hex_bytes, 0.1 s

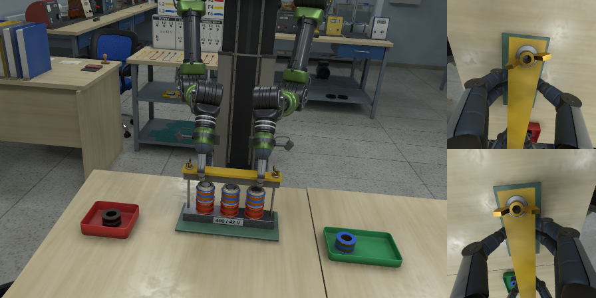R -30 563 1044, 1 100 4, 9 -4 99, 26, tips 0 -23 145, 12 20 146, -12 20 147. L 138 564 1028, 1 100 4, -9 4 -99, 26, tips 0 23 145, 12 -20 147, -12 -20 147. Base. Camera 1491, 2 42 91, 100 -5 0

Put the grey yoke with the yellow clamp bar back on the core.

80280181A800800800E848008008008008008008008008007FF80180D800800800E8D800800800800800800800800800800800800
